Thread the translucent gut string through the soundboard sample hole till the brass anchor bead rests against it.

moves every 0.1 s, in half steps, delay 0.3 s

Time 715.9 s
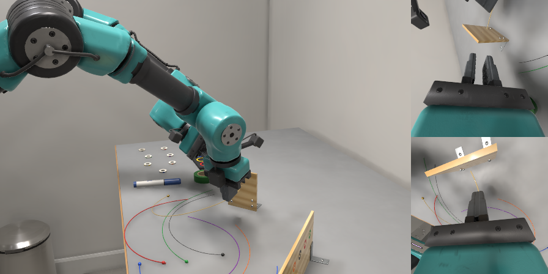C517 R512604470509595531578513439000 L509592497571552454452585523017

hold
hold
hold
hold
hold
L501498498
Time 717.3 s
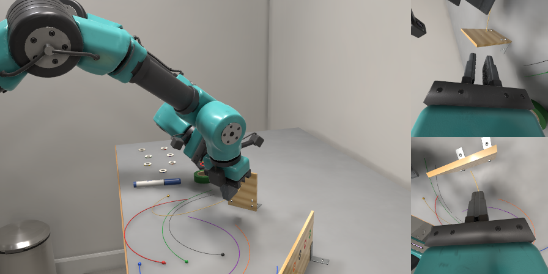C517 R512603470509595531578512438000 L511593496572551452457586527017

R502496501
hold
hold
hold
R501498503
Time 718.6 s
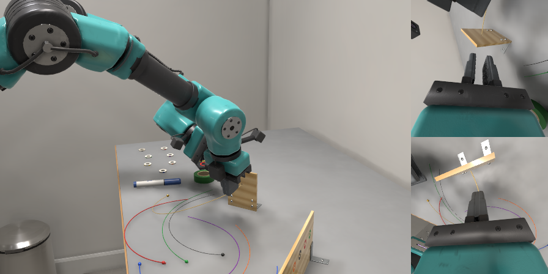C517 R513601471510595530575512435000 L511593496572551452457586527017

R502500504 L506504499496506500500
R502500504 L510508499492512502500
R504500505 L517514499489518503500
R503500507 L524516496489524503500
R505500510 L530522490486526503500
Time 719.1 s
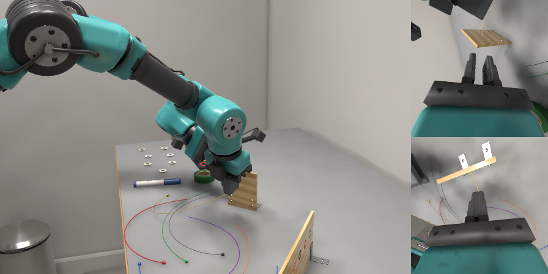C517 R513601472510595530575512435000 L512594495569550447458587526017

R507500511 L531524484486524503497
R508500514 L533524478488522504500
R508500514 L533522474489520503500
R508500514 L529520473492516502500
R507500511 L523516479493512500500
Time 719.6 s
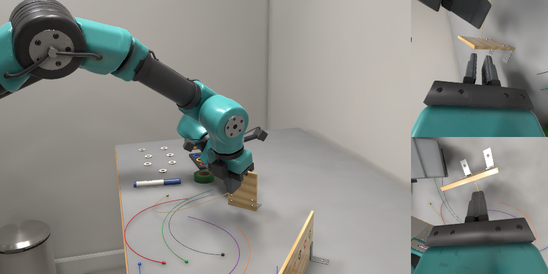C517 R515601475510595530575512435000 L519599493555545429461588525014

R503500507 L517510485494508501500
L510508492497506501500
L505502496
hold
hold
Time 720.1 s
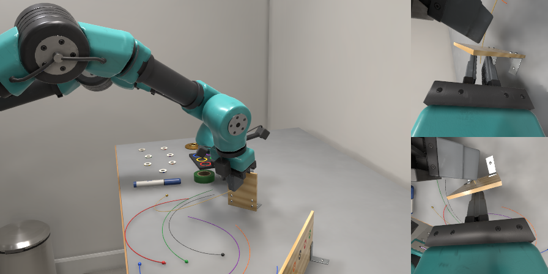C517 R516601478510595530575512435000 L526603487544540420462589524014

hold
hold
R502500501 L502500501
L502502501
hold
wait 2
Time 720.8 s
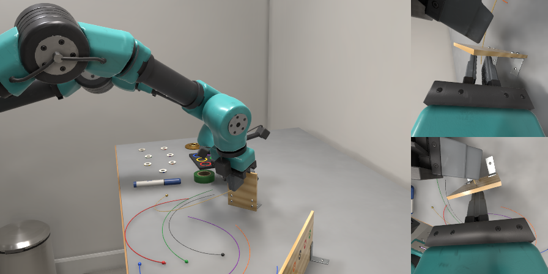C517 R516601478510595530575512435000 L526604487544540420462589524014

L502500501497500501486
hold
L499500502500500500500
hold
hold
L500502500
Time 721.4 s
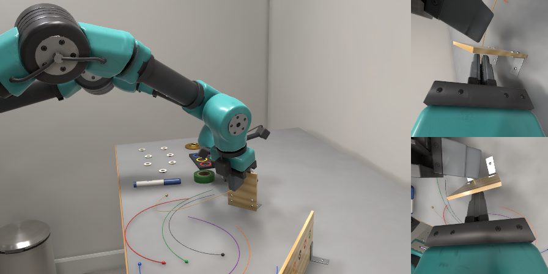C517 R516601478510595530575512435000 L527604487544539419462590523001

R500500500500502500514
hold
R500500500500500500500
hold
R498494496501500498500 L502500508502496501500
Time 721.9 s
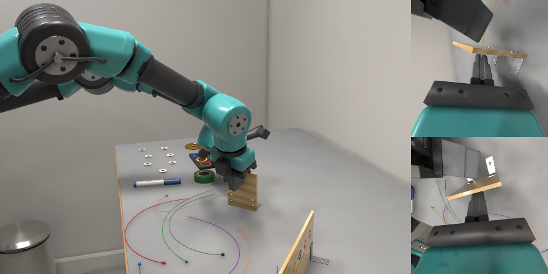C517 R516601478511595530575512435005 L526604487544540419462590524000

R493482489505500496500 L507500526504492505500
R491470480509502494500 L511502550507486507500
R487466475510502492500 L512504571509482508500
R486464477510500492500 L510504582508478510500
R488468481510502492500 L505504581510476511500
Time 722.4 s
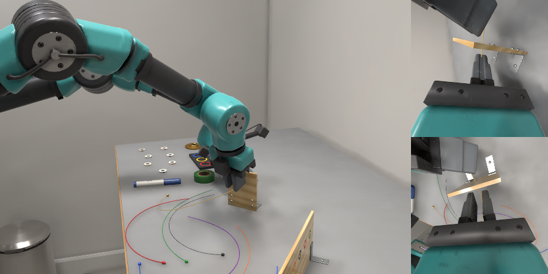C517 R516599477512594532575512435014 L527604489545541421460589524000

R491474485507502493500 L501504585511476512500
R491480487505500496500 L497504591511476512500
R495488492 L494508593509476513500
R498494496501500498500 L490504598510476511500
L490506598510478511500
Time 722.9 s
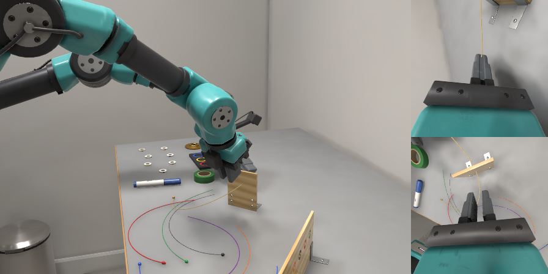C517 R512590471520589540575512435014 L529605514556554437446581521000

L491506596510480511500
L490506598510478511500
L490506598510478511500
L490506598510478511500
L490504595510478511500
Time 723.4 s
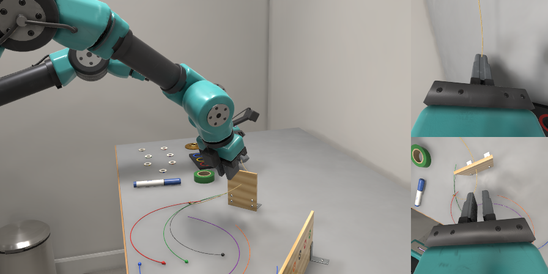C517 R512589470521589541575512435014 L527607541562565455434574515000

L490504591510478511500
L493504583509480508500
L493504571507484507500
L494504558507488507500
L495502546506490506500
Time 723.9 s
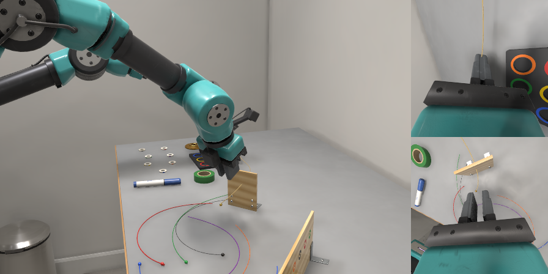C517 R512589470521589541575512435014 L524608567562574474425565506000

L495502535504492505500
L498502522503494502500
R501500498
L500500500500500500500
L500500500
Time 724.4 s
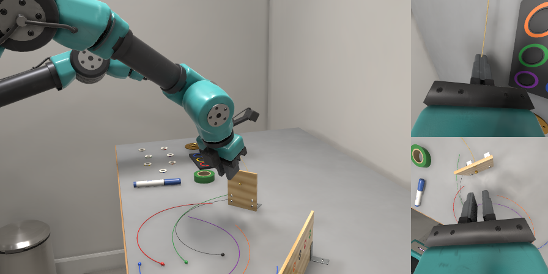C517 R512589470521589541575512435014 L523609580560578484421561501000

hold
hold
R501514503500500500494 L500502486501500503500
R503528507500500500486 L499502471500500507500
R504540509 L501502465500500507500
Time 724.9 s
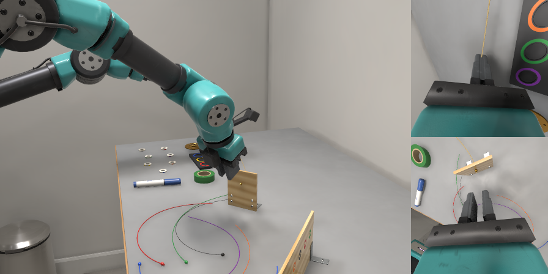C517 R512589470521589541575512435014 L523609581560578484421561501000

R504546512 L500504467500500507500
R508548514 L500502467499500509500
R508542517 L498502466499500509500
R510532518 L500502467500500507500
R512524519 L500502467500500507500
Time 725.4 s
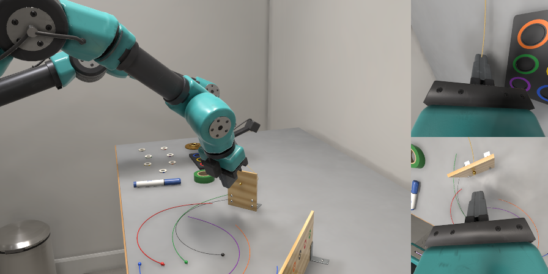C517 R513597472521589541575512435000 L523610574556581484418557501000

R510516518 L500502469500500507500
R510508518 L499502476501500506500
R508502514
R506500509 L500500496499500502523
R502500504
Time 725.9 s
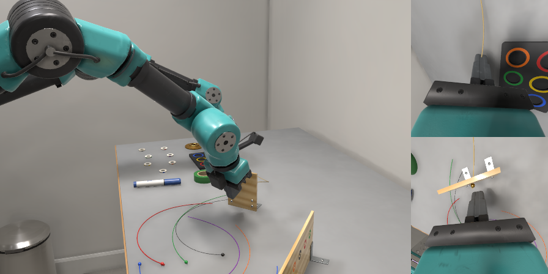C517 R515605477521589541575512435000 L523610565550585484414551501000

hold
hold
hold
hold
hold
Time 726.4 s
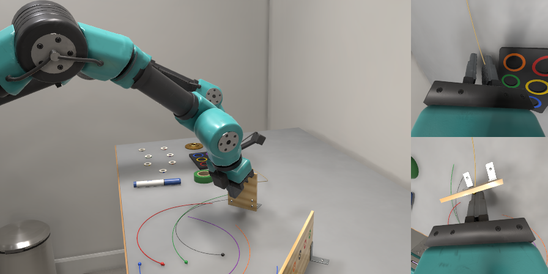C517 R517605479521589541575512435000 L522610563549586484413549501019

hold
L496484510
L493466519500500500508
L490444524
L486434522500500500516
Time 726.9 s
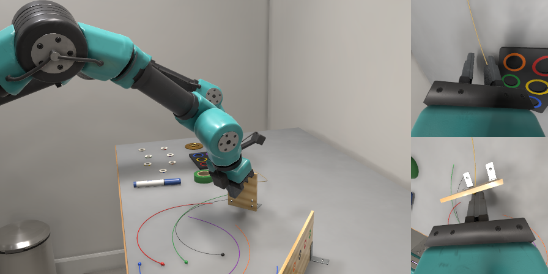C517 R517605479521589541575512435000 L522610563548586484413549501023

L486428519
R498500499 L486434515500500500508
R490498489 L490444512
R478498474 L491452511500500500509
R463498469498496499500 L494466506
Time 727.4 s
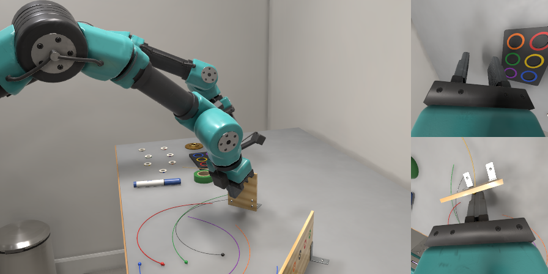C517 R517605479521589541575512435000 L519592570549586484413550501047

R450498474496492500510 L495476504
R447500490494482498506 L498488503
R445502508490474496508
R442502520488470497500
R442502525488470497507
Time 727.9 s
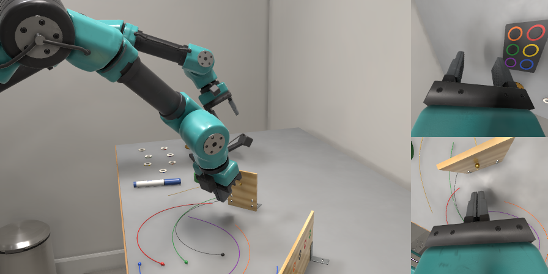C517 R507605473520590540578510438003 L517583571549586484413550501056

R447504524489472498500
R454504521490474496504
R464510515492480497500
R474516512496486500504
R480526509
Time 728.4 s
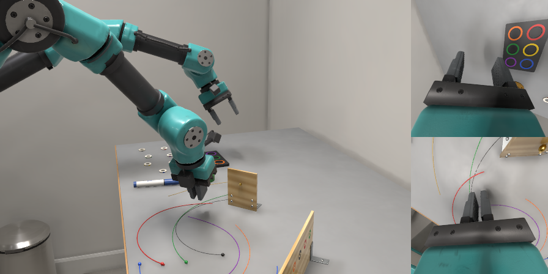C517 R492606478512593535592502461013 L517583572549586484413550501056

R487532506
R493528503
R500518500
R500508500
R500502500
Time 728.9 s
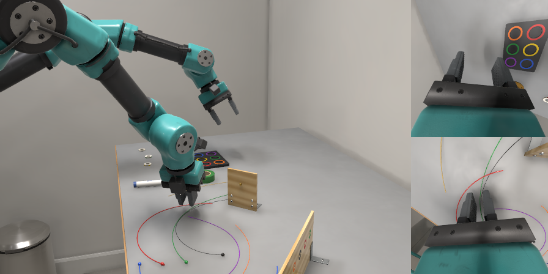C517 R486612481510594533595501469017 L517583572549586484413550501056

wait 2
R500502500
R500508500
R500512500
R500510500
R500510500
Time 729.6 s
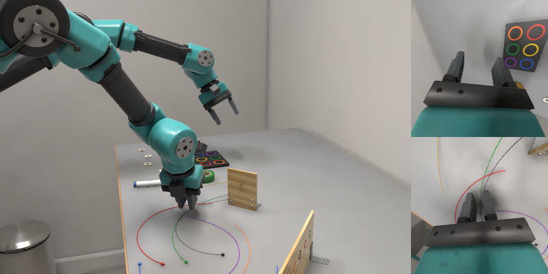C517 R486614481510594533595501469017 L517583572549586484413550501056

R500512500
R500512500
R500500500
hold
hold
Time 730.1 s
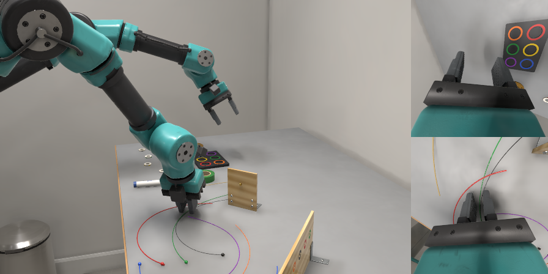C517 R487616481510594533595500469017 L517583572549586484413550501056

hold
hold
hold
R500500500500500500483
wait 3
R497500501
R485498498498496499500
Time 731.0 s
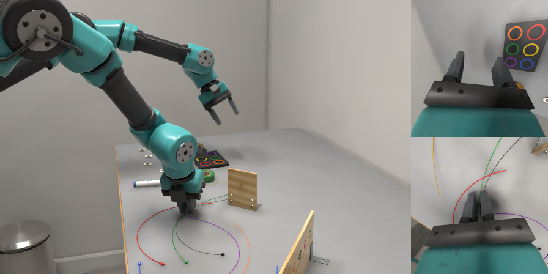C517 R487616481510594533595501469006 L517583572549586484413550501056

R472498496498494499500
R464498496500492500500
R466498498500492500500
R473500497500494500500
R481502497500496500514
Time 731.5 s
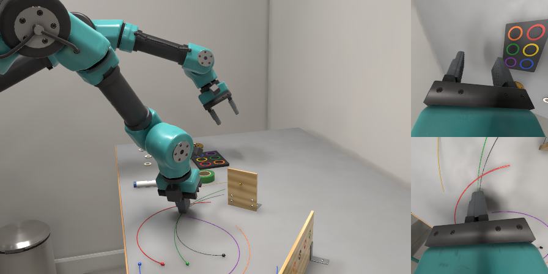C517 R483616480510594532596500472000 L517583572549586484413550501056

R489500498
hold
hold
R500498500
R500484500
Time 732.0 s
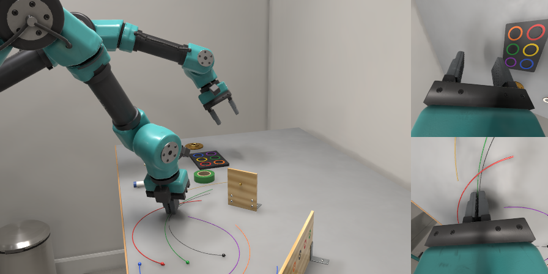C517 R477616480508594533597500476012 L517583572549586484413550501056

R503466499500500500505
R511444497
R520430494500500500511
R535426489504508498500
R548432488508514498513
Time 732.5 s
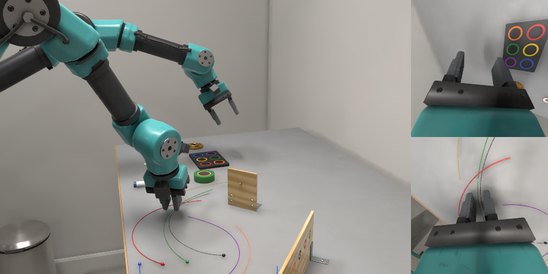C517 R477612480508594533597500476019 L517583572549586484413550501056

R552442485508516498500
R551452487508514498512
R544460490507512497500
R537470490507510497507
R527478491504506498500
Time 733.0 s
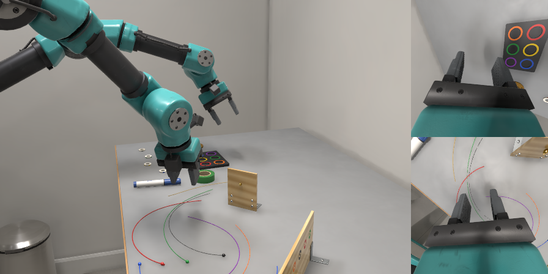C517 R488592476513592537594500467045 L517583572549586484413550501056

R520484494503506499500
R510490499
R503496499
hold
hold
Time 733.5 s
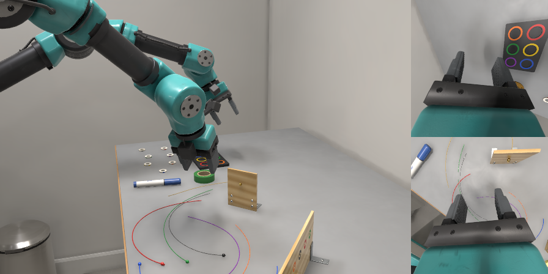C517 R496586474517590540592500460056 L517583572549586484413550501056

hold
hold
hold
hold
hold
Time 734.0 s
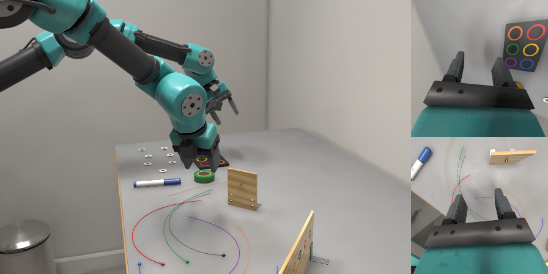C517 R496585474518590540592500460056 L517583572549586484413550501056

hold
hold
hold
hold
hold
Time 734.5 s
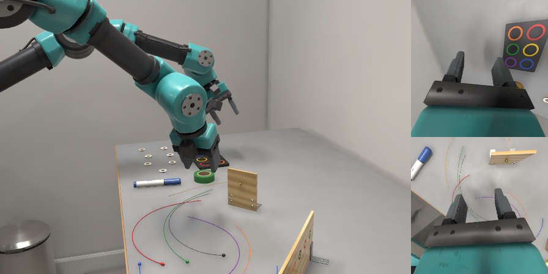C517 R496585474518590540592500460056 L517583572549586484413550501056

done
